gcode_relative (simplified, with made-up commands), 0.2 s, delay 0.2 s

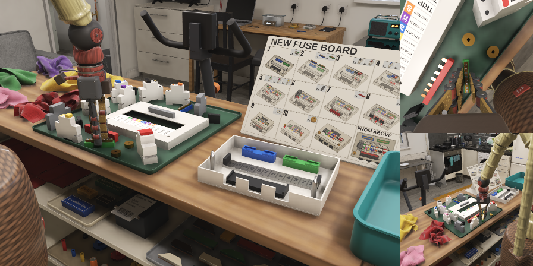R 413 99 33, 0 0 -100, -62 -79 1, 13. Base. Camera 24 -811 480, 58 70 -42, 77 -63 0

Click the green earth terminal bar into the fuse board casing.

G91 G1 X1.7 Y-2.0 Z32.7 A0.0 B0.0 C0.0 S7.0
